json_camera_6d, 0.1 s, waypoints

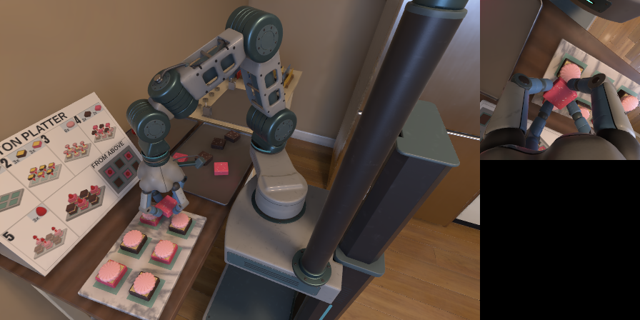R -196 116 693, -4 75 66, -55 53 -64, 44, tips 0 -31 157, 31 0 157, 0 32 157, -31 0 157. Base. Camera 645, 5 -75 -66
{"arm": {"position": [-0.196, 0.116, 0.693], "rotation": [0.832, 0.391, -0.393, -0.553, 0.534, -0.639], "gripper": 0.044, "thumb": [0.000, -0.031, 0.157], "index": [0.031, 0.000, 0.157], "middle": [0.000, 0.032, 0.157], "ring": [-0.031, 0.000, 0.157]}, "base": [0.000, 0.000, 0.000]}

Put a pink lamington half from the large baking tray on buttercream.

{"arm": {"position": [-0.225, 0.140, 0.655], "rotation": [0.841, 0.384, -0.382, -0.540, 0.535, -0.650], "gripper": 0.029, "thumb": [0.000, -0.027, 0.155], "index": [0.023, 0.000, 0.154], "middle": [0.000, 0.024, 0.154], "ring": [-0.023, 0.000, 0.154]}, "base": [0.000, 0.000, -0.001]}
